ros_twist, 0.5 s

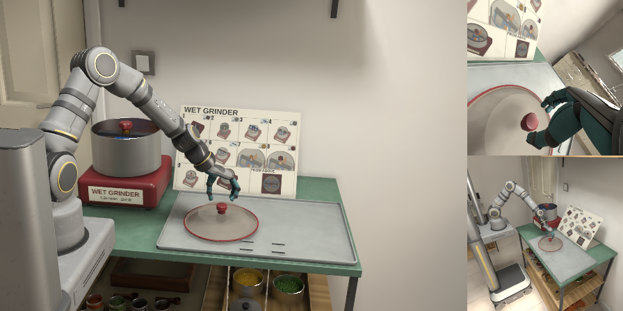R 416 -336 897, 0 0 -100, 26 -97 0, 48, tips 13 9 104, 20 70 105, 5 69 105. Base. Camera -795 -447 1506, 93 6 -37, 8 -100 4

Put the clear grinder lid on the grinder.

twist: {linear: {x: 0.007, y: 0.001, z: -0.022}, angular: {x: 0.00, y: 0.00, z: 0.00}}
gripper: {position: 0.039}
thumb: {thumb_x: 0.000, thumb_y: 0.018, thumb_z: -0.002}
index: {index_x: -0.002, index_y: -0.008, index_z: 0.000}
middle: {middle_x: 0.000, middle_y: -0.008, middle_z: -0.002}
cmd_vel: {linear: {x: 0.000, y: 0.000}, angular: {z: 0.000}}
